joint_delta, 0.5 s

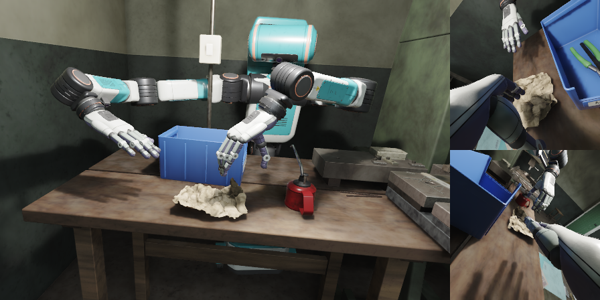R joints 88 74 -64 62 126 -88 -78, 554 -495 799, 6 13 -99, 39 91 15, 26, tips 56 104 75, 27 140 92, 4 149 98, -17 141 93, -40 120 81. L joints 108 -3 -84 57 101 -66 -22, 619 -203 819, -1 7 -100, -16 98 7, 89, tips 15 5 122, 21 -99 121, 4 -100 123, -13 -101 120, -28 -99 100. Torso joints 169. Camera 1205 -301 1036, -95 9 -29, 7 100 5

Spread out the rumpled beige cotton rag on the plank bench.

R402473513524596546416501t500500500i500500499m500500500r500500500l500500500 L478465505472517449398501t500500500i500500500m500500500r500500500l500500500
